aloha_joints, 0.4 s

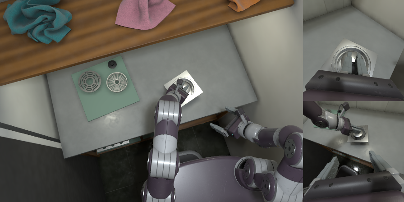R joints 20 -15 42 146 118 39 9, 307 -146 247, 56 39 -73, 58 -82 0, 94. L joints -18 44 38 85 142 40 10, 522 -50 96, 51 -57 -65, -75 -67 0, 15. Torso joints 824. Base. Camera 162 193 1356, 24 -5 -97, -19 -98 0
[-0.308, 0.770, 0.670, 1.484, 2.483, 0.690, 0.175, 0.16, 0.352, -0.260, 0.740, 2.545, 2.060, 0.689, 0.150, 1.00, 0.824, 0.000, 0.000, 0.000]

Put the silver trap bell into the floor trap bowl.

[-0.309, 0.851, 0.687, 1.418, 2.511, 0.717, 0.142, 0.00, 0.353, -0.260, 0.740, 2.546, 2.059, 0.690, 0.149, 1.00, 0.824, 0.000, 0.000, 0.000]
